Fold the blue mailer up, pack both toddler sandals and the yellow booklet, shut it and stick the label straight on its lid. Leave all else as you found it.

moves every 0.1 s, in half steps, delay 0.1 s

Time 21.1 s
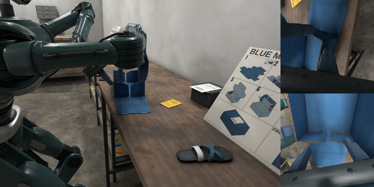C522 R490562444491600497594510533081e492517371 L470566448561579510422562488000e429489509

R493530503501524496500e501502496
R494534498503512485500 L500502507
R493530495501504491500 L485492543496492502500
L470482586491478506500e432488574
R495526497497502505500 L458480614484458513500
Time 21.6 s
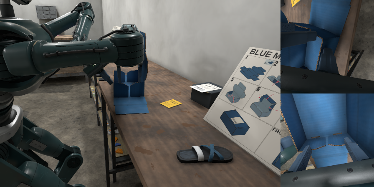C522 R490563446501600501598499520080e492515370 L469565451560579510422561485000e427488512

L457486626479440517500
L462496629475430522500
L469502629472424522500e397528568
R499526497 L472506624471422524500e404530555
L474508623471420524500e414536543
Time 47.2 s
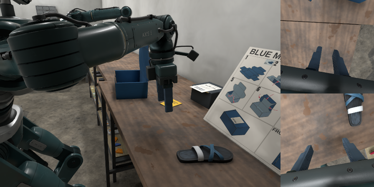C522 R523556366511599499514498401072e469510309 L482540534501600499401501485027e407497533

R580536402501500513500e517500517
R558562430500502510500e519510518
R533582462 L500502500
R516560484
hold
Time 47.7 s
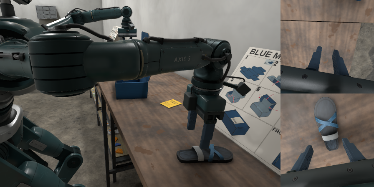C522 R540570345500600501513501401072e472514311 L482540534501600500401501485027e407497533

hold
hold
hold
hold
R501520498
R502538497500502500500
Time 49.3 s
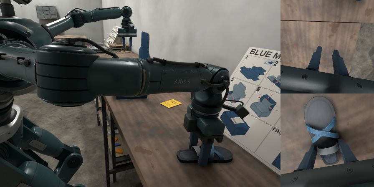C522 R541582344500600500512500401049e473517312 L482540534501600500401501485027e407497533

hold
hold
hold
R499494502
R500464500
R502436501
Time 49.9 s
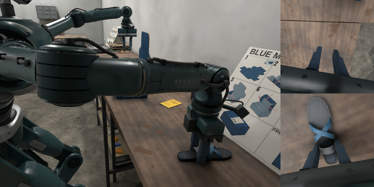C522 R541581344500600500512500401036e473516312 L482540534501600500401501485027e407497533

R502448501
R500480500
hold
hold
R495450507500496500500e499480502
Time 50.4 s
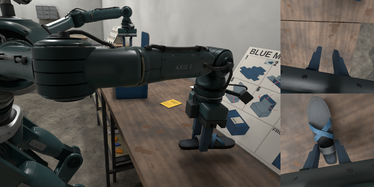C522 R541572344500600500512500401036e473515311 L482540534501600500401501485027e407497533

R487406518498488499500e494466501
R465416551498472496500
R442456584496460495500
R432482599496450495500
R428490604496444495500
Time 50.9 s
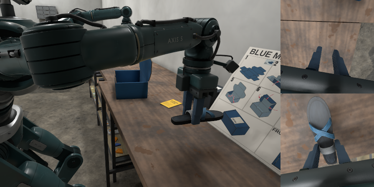C522 R534557354503600499530498405036e471510311 L482540534501600500401501485027e407497533

R427494605495440494500e514484519
R426496607495438494500e518476527
R426494607495436494500
R427494605496434495500
R427496605496434495500
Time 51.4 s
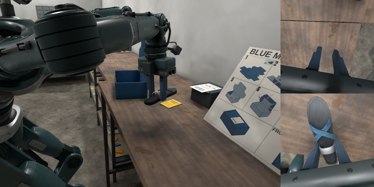C522 R514555382511599497575489435036e475505317 L482540534501600500401501485027e407497533

R429496606495436494500
R435494611495438494500e535466583
R444492617496442495500
R465492621496448495500
R483494627498456496500
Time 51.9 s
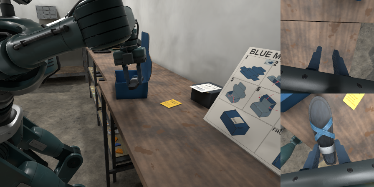C522 R494553415518598500598482494036e486497343 L482540534501600500401501485027e407497533

R492494631499470497500e517486623
R496494629499482497500e506488625
R498494630e496492626
R499500625e488500623
R505532605
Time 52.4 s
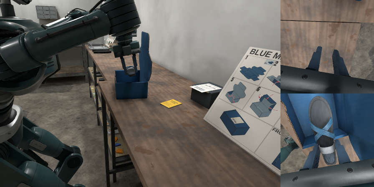C522 R492551450520598502597480515036e487495377 L482540534501600500401501485027e407497533

R516568579
R524594543
R526600515
R522582500e508542506
R514558497e504524501
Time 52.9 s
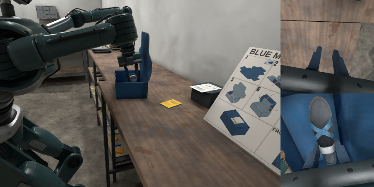C522 R495572465520598502597480515036e487508389 L482540534501600500401501485027e407497533

R506536499
R503524499500500500521
R503512499
hold
hold
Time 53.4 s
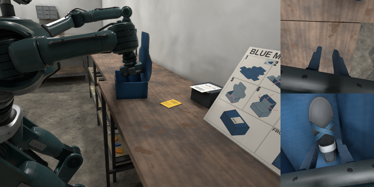C522 R497579465520598503597480514048e487511390 L482540534501600500401501485027e407497533

hold
hold
R491444499
R483392493
R482376473e495434465
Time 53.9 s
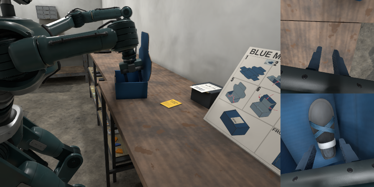C522 R496571465520598503597480514057e487509389 L483540534501600500401501485027e407497533

R489394446e499438441
R500438408500502500500e509460406
R510478376502506501515e513484375
R515498359503516502500e506500361
R517502359503524502500e495506360
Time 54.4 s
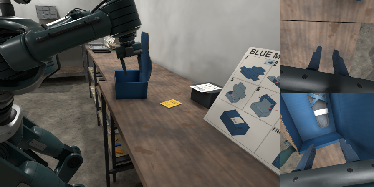C522 R495553442520598504597479511063e488496369 L482540534501600500401501485027e407497533

R523504361503530502500e483514362
R534504366506534502500e473520370
R548506370508538503500e465526378
R559510373508540503500
R564510376506542502500
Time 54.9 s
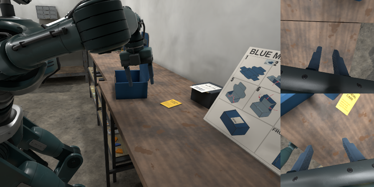C522 R507554403520598504595482476072e481502327 L482540534501600500401501485027e407497533

R565510377506544502500
R564508379509544501500
R564508379509544501500e453526438
R565508377509544501500e456520450
R564508379509544501500e465518463
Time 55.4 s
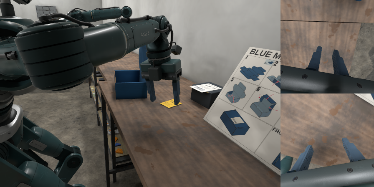C522 R525556369520598504578487438072e468511308 L482540534501600500401501485027e407497533

R565508377507544500500
R565506377507544500500
R564508379507542500500
R566508380507540500500
R567506378507538500500
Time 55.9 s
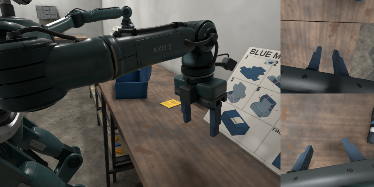C522 R543558336520598504547495412072e464515303 L482540534501600500401501485027e407497533

R566506380506534502500e521494519
R558508394504528501500e528490527
R553508410503522499500e534488536
R547518421501518498500e542500541
R534552443501512498500e535516534
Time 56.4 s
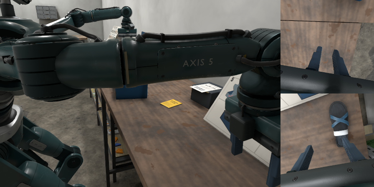C522 R557561308519598505524500403072e472513311 L482540534501600500401501485027e407497533

R521574466
R512550486
R506514499498500499500
hold
hold
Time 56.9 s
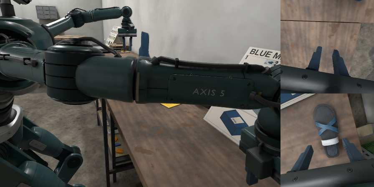C522 R560571303520598504521500402072e475517314 L482540534501600500401501485027e407497533

hold
R513500495
R521500490501498498500
R515502496
hold
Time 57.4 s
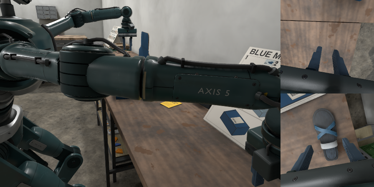C522 R563572302520598505522500402072e479518320 L482540534501600500401501485027e407497533

R501498498
hold
hold
R499522502
R498542499
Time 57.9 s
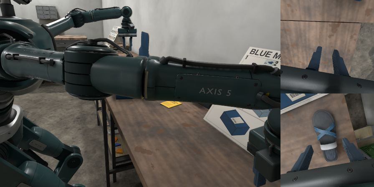C522 R563573302521598505522500402072e480519320 L482540534501600500401501485027e407497533

R498546499499498502500
R498538499
R500522500
hold
hold
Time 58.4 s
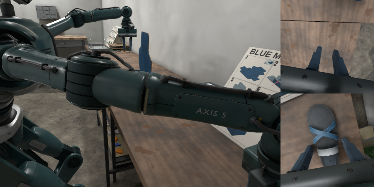C522 R563581302520598504523500403072e480522320 L482540534501600500401501485027e407497533

R500498500500500500462
hold
hold
hold
hold
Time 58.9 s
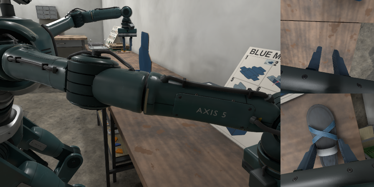C522 R563581302520598505523500403045e480522320 L482540534501600500401501485027e407497533

hold
hold
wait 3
R500494500
R500464500
R500436500
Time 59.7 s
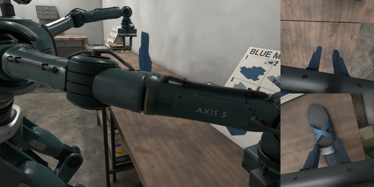C522 R563580302520598505523500403036e480521320 L482540534501600500401501485027e407497533

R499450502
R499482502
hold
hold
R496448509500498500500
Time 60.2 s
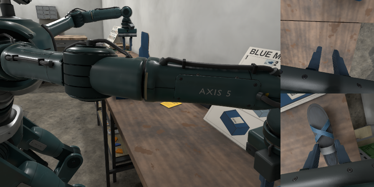C522 R563572302520598504523500403036e479518320 L482540534501600500401501485027e407497533

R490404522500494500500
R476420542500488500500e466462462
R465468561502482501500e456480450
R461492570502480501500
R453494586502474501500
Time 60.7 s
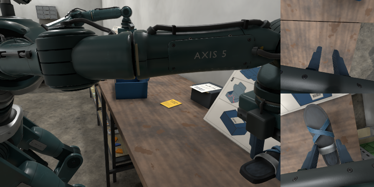C522 R557557312519598507533500406039e471512310 L482540534501600500401501485027e407497533

R441494607502464501500
R433498622502456501500
R431498625503452502500
R431498625502450504500
R431498625502450504500e504490505
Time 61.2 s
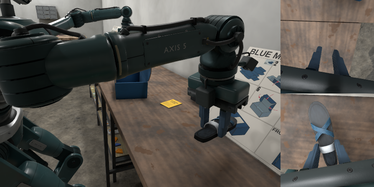C522 R540555342515598513565501424035e465514304 L482540534501600500401501485027e407497533

R430498626502448504500
R428496625503446502500
R428498625502446504500
R431498625502448504500
R431498625502450504500e540478547
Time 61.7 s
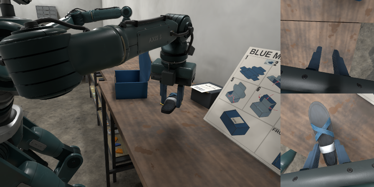C522 R521554376505598519593502463035e471511310 L482540534501600500401501485027e407497533

R431496625503452502500e542472556
R431496625503456502500e545476565
R431496620503460502500e545478575
R433496622502466501500e544478584
R438496625502472501500e542478597
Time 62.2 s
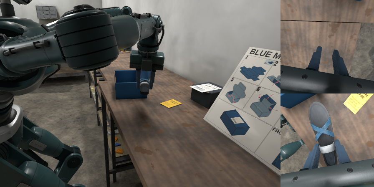C522 R502553409495598520600504504035e482504329 L482540534501600500401501485027e407497533

R447496626502482501500e537478608
R455492629e528476614
R460490632e520480623
R462490632e509484628
R465512621e503498619
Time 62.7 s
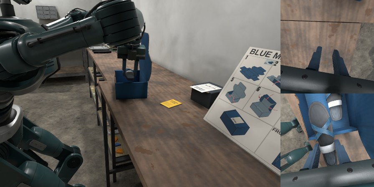C522 R489552440493598519599505515035e489499354 L482540534501600500401501485027e407497533

R471544606e500516602
R481578570e502534574
R494604530e507546532
R502600504
R502576497
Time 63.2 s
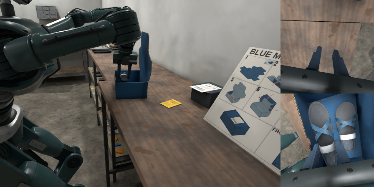C522 R482570463492598519599505514035e490507378 L482540534501600500401501485027e407497533

R502550497500500500500
R501530498500500500522
R503516499
R500506500
hold
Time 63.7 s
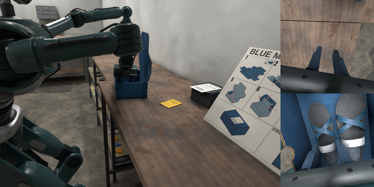C522 R482580463492598520599505515049e491511378 L482540534501600500401501485027e407497533

hold
hold
R503448499
R504396498e491446492
R506376485e490436476
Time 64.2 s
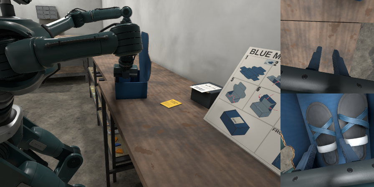C522 R483572463492598520599505514057e490506377 L482540534501600500401501485027e407497533

R507390461500502500515e492446458
R515428423497508501500e496464424
R518464389496516502500e497482396
R520486373494524501500e491492382
R519492370494530501500e483496381
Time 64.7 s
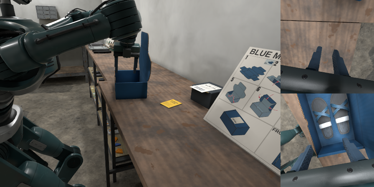C522 R485552447493598519600505508072e489497361 L482540534501600500401501485027e407497533

R520492368492534502500e474502383
R522492369491538503500e465504388
R522492369491540503500
R529494381489540502500
R559508432489542502500
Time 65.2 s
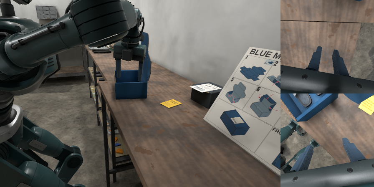C522 R492549412498599515597506476072e481498330 L482540534501600500401501485027e407497533

R589522494490544500500
R604530540489542502500e537492577
R607532564490540500500e542488604
R607532574491538499500
R603536576491536499500
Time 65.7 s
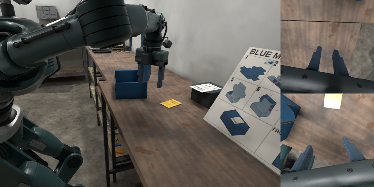C522 R514554411500600506580504441072e485498338 L482540534501600500401501485027e407497533

R596548571493534500500
R584564561494530498500
R553588536497520498500e512546574
R521596515498510499500e506542533
R505566503499504497500
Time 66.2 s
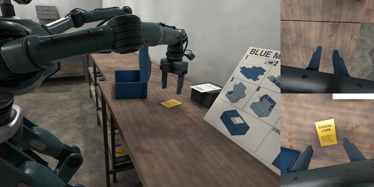C522 R536569427499600500561500421072e491507367 L482540534501600500401501485027e407497533

hold
hold
hold
R502512501500502500500
R502524501
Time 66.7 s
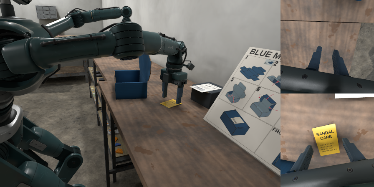C522 R537577428501600500559500419072e492511368 L482540534501600500401501485027e407497533

R501526503500502500500
R502520501
R500512500
hold
hold
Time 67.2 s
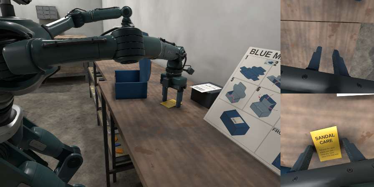C522 R537582428500600500558500419072e492513369 L482540534501600500401501485027e407497533

R500504500499500502477
hold
hold
hold
hold
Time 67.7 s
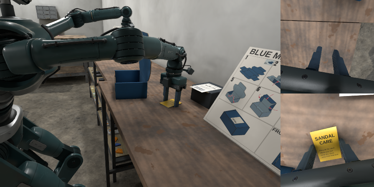C522 R536582429500600500558500419050e492514369 L482540534501600500401501485027e407497533

hold
hold
hold
R502500497
R502480497
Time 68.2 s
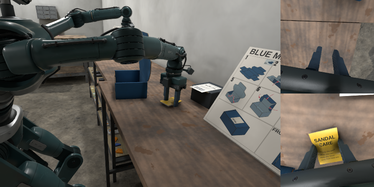C522 R536582429500600500558500419050e492514369 L482540534501600500401501485027e407497533

R502458497
R500450500
R499460502
R500476500
R500492500
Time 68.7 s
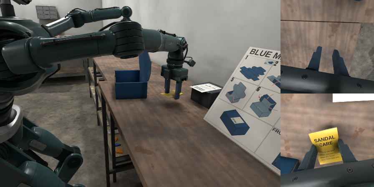C522 R537572428500600500558500419050e492510369 L482540534501600500401501485027e407497533

hold
hold
hold
R495452497e495470494
R485408490e489448480
R455412467e486446437
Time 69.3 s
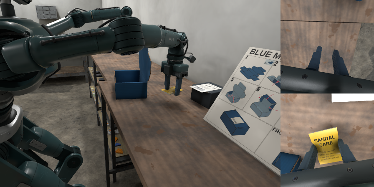C522 R535562427500600500558500419050e490503367 L482540534501600500401501485027e408497533

R422446444e483458401
R402466427502502501500e476466384
R392474421e468476381
R389478418e462488389
R388478423e458496398
